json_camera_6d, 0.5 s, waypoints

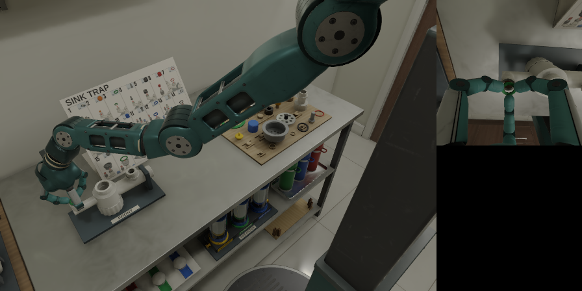R -394 154 834, 2 73 68, 97 -16 15, 21, tips 0 -19 136, 16 9 136, -16 9 137. Base. Camera 783, -2 -73 -68
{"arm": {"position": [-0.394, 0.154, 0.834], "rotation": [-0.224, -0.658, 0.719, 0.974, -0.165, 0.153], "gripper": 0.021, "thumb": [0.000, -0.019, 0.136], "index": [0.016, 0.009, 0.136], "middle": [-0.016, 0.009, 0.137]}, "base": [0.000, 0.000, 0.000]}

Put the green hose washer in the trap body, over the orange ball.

{"arm": {"position": [-0.397, 0.158, 0.839], "rotation": [-0.224, -0.661, 0.716, 0.975, -0.164, 0.153], "gripper": 0.006, "thumb": [0.000, -0.017, 0.135], "index": [0.013, 0.005, 0.134], "middle": [-0.014, 0.007, 0.135]}, "base": [0.000, 0.000, -0.001]}
